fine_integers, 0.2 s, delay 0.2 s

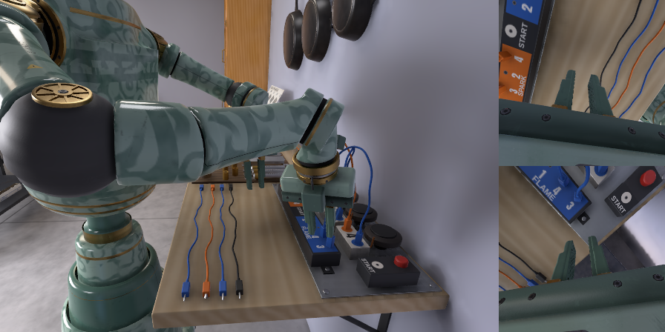R 551 -192 942, 19 22 -96, 94 -31 12, 21. L 415 17 928, 11 -16 -98, -94 -33 -5, 21. Base. Camera 462 -630 1214, -9 93 -34, 99 11 3
55126,-19175,94233,-24527,-18115,-4374,2075,41474,1703,92800,24977,-17720,2732,2075,0,0,0

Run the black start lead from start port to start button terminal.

50111,-21034,93484,-25153,-20932,-1078,2075,35825,7460,92279,26030,-19148,-701,2075,5,-14,-1
